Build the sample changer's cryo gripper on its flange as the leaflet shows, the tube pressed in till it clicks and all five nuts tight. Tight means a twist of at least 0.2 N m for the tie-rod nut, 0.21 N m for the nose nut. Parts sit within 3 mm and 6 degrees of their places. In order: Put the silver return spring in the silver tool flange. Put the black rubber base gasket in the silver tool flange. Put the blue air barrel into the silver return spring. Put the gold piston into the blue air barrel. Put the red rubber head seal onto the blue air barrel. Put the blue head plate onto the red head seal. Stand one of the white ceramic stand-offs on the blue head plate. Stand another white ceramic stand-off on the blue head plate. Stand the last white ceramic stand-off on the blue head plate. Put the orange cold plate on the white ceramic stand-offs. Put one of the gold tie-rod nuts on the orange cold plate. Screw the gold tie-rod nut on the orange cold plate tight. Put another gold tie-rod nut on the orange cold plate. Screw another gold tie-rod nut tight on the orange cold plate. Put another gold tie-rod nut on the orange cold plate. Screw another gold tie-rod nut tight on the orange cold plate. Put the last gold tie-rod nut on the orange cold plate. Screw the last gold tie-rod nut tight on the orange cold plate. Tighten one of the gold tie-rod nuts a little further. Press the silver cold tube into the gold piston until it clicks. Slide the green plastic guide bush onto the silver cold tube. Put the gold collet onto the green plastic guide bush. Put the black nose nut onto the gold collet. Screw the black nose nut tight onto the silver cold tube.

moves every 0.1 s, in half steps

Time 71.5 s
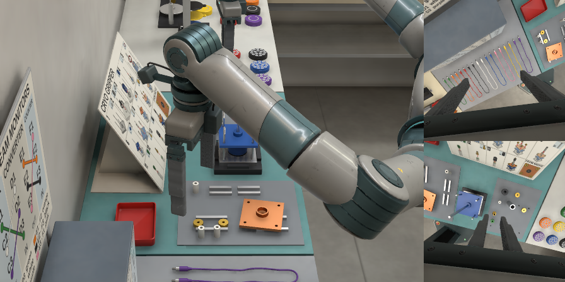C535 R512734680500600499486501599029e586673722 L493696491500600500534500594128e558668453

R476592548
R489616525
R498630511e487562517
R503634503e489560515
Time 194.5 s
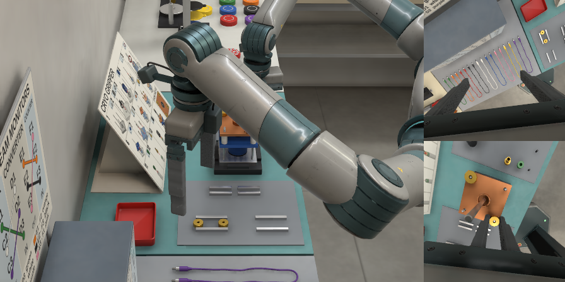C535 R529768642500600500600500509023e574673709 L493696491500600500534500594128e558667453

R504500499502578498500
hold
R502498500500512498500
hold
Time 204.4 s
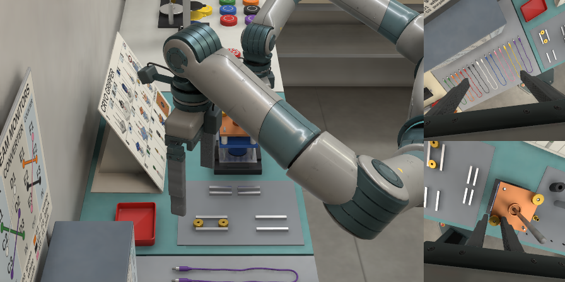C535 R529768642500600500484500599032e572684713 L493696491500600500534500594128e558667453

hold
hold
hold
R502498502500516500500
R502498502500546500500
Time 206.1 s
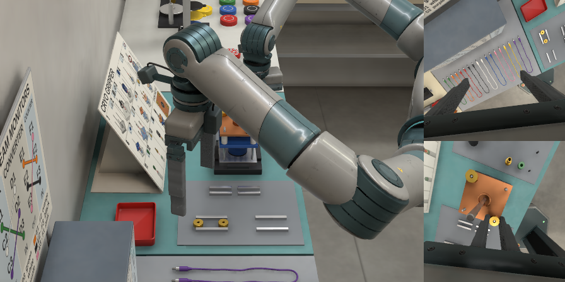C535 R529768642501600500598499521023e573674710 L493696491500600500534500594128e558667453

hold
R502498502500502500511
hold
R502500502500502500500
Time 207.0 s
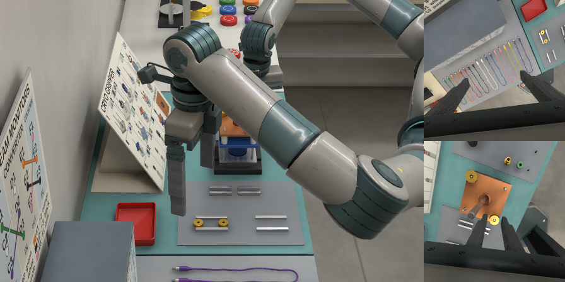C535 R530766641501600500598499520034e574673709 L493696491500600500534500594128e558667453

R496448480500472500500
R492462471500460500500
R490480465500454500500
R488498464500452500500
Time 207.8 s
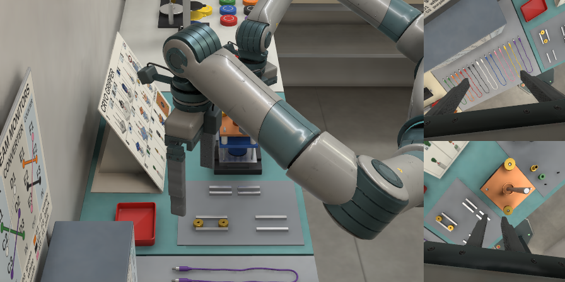C535 R526761631501600500578499563034e568674702 L493696491500600500534500594128e558667453

R490520463500450502500
R488520464500450500500
R488520462500450500500
R488518462500450500500
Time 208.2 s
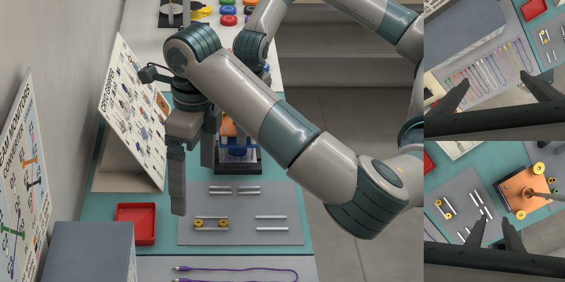C535 R524765625500600501557499582038e563678697 L493696491500600500534500594128e558667453

R490520461498448500500
R490518461498450500500
R490520461498450500500
R490520461500450502500
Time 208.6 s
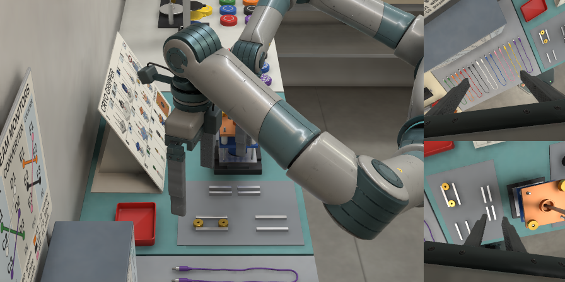C535 R522768619501600501534499594038e559683692 L493696491500600500534500594128e558667453

R488520462500450502500
R490520463500450502500
R490518463500450500500
R490518463498450500500
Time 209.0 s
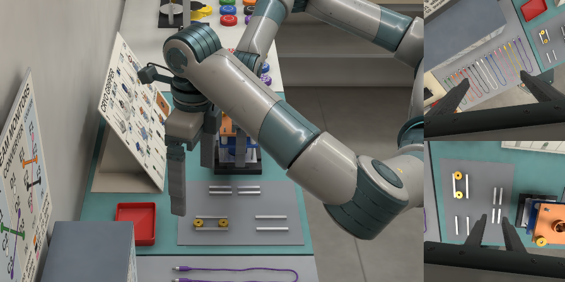C535 R520772612500600501503499600038e555687687 L493696491500600500534500594128e558667453

R488520462498450500500
R488520462498450500500
R488520462500450500500
R490520461500448500500e481520461
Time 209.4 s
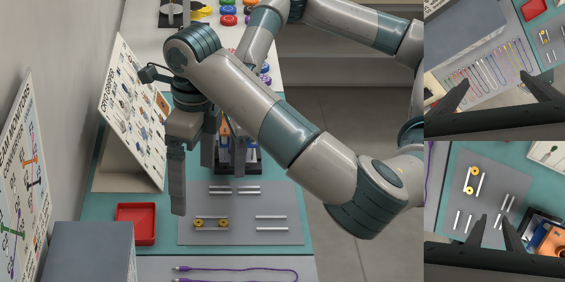C535 R517775605500600500474500597038e552691681 L493696491500600500534500594128e558667453

R490518461500450502500
R490518461498450502500
R490518461498450502500
R490520463498450500500
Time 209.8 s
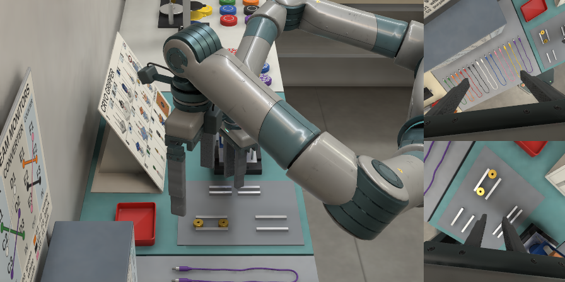C535 R515779599500600500448500585038e549694675 L493696491500600500534500594128e558667453

R488520464500450500500
R488520462500450500500
R488518462500450500500
R490518461500448502500
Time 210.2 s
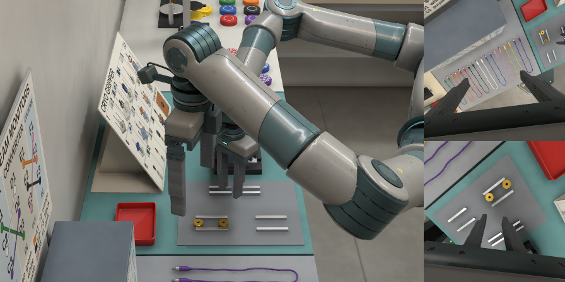C535 R513782593500600500426500567038e547699669 L493696491500600500534500594128e558667453

R490518463498450502500
R490520463498450500500
R488520464498450500500
R490520461500450500500
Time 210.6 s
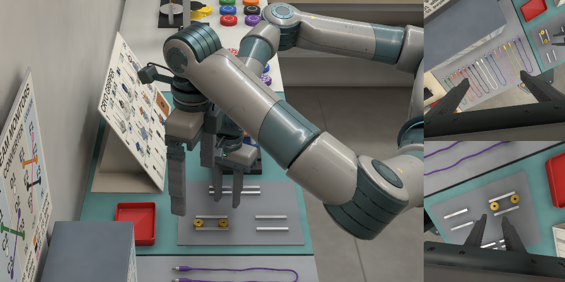C535 R511786586500600500410500543038e545703663 L493696491500600500534500594128e558667453

R490520463500452502500
R494522471500464502500
R496524482500476502500
R500518492
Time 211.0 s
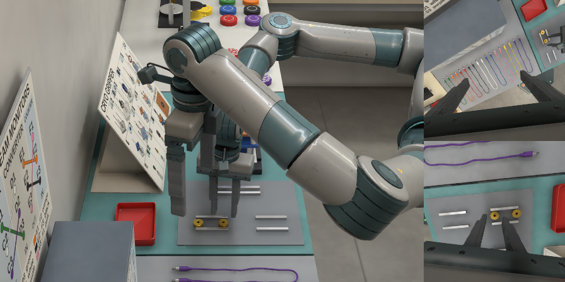C535 R509790581500600500402500521038e544706657 L493696491500600500534500594128e558667453

hold
R502502502
hold
hold
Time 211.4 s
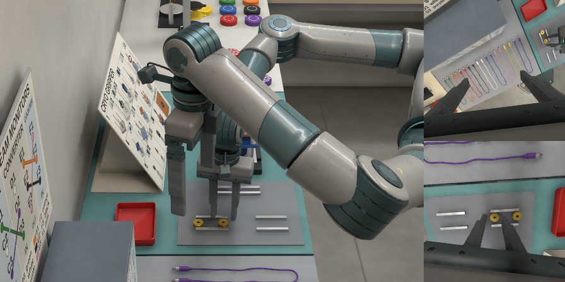C535 R509791581500600500402499519038e544707657 L493696491500600500534500594128e558667453

R500508502
R501518504
R501526504
R502528502498500500500
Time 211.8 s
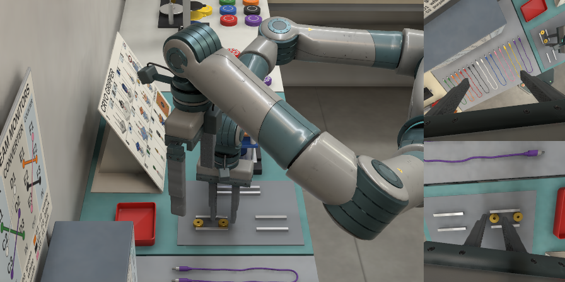C535 R509794581500600500402499519038e544709657 L493696491500600500534500594128e558667453

R502526502
R502524502
hold
R502506502500500500500
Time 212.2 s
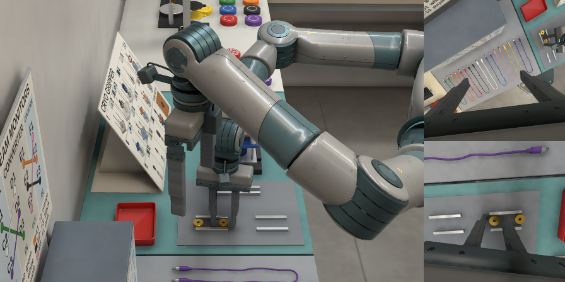C535 R509798581500600500402500519038e544711657 L493696491500600500534500594128e558667453

hold
R502500502500500500475
hold
hold
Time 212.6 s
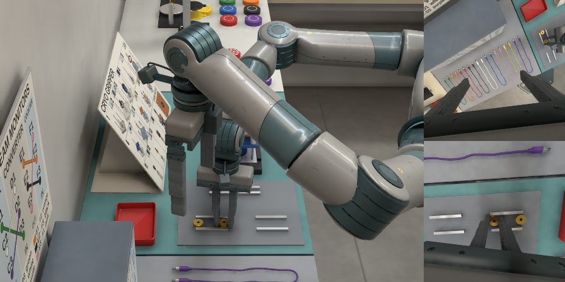C535 R509798581500600500402500519024e544712657 L493696491500600500534500594128e558667453

hold
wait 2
R498482502
R499466504500498502500
R498450521500492502500
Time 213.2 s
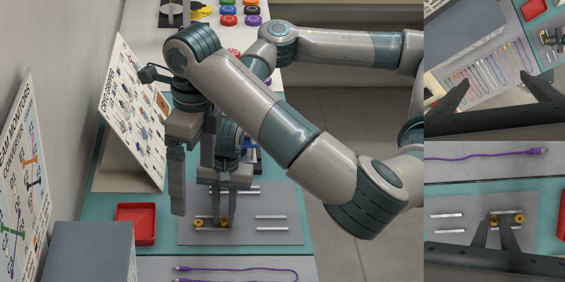C535 R509797581500600500402500519024e544711657 L493696491500600500534500594128e558667453

R501442541500482500500
R505438569500472500500
R507434589500462498500
R506432603500456498500
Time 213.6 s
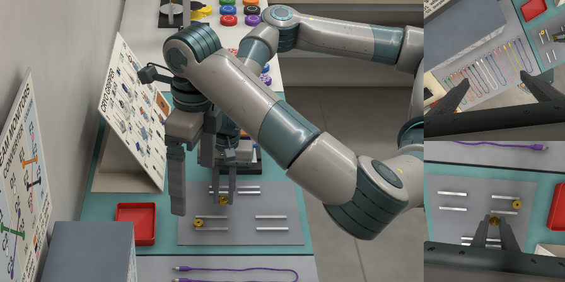C535 R509786592499600500400500502024e545705667 L493696491500600500534500594128e558667453

R507432609500452498500
R505430609500452500500
R506430611502452500500
R505430609502452500500
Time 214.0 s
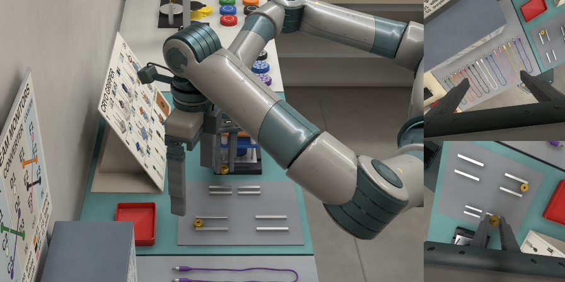C535 R509775610499600499403499475024e551699683 L493696491500600500534500594128e558667453

R508430611502452498500
R507430609500452498500e543468577
R506430611500452500500
R504434605500454500500
